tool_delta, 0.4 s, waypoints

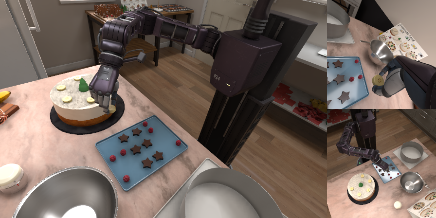R -120 347 385, -1 100 -4, -20 -4 -98, 16, tips 13 19 104, 13 58 105, 6 36 59, -9 34 53, -18 34 48. Base. Camera 527, 7 66 75, 99 -11 0

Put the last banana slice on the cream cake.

R403364496501498550486t500503500i500498500m500500500r500500500l501500500 B500500500
